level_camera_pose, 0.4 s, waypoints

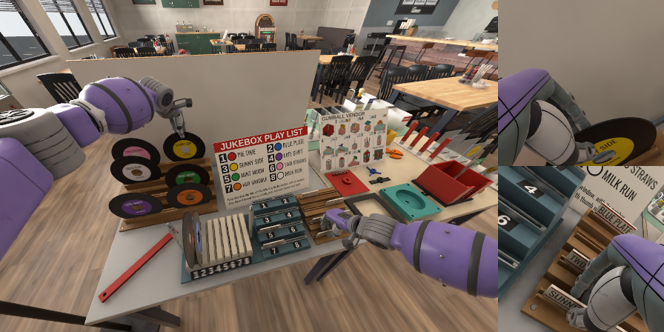R 294 599 297, 0 100 0, -25 0 97, 13, tips 15 33 124, 21 61 126, 4 60 126, -13 61 121. L -273 359 592, 0 100 0, 25 0 -97, 13, tips 15 -33 124, 21 -61 126, 4 -61 125, -13 -61 122. Base. Head 6 42. Camera 639, 0 67 74, 100 0 0
R574650324500600500475500597013t500500500i500500500m500500500r500500500 L432590398500600500525500403013t500500500i500500500m500500500r500500500 B500500500 E500500

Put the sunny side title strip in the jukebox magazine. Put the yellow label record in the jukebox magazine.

R574650324500600500475500597000t500507500i500490500m500490500r500491500 L432590398500600500525500403000t500495500i500511500m500509500r500509500
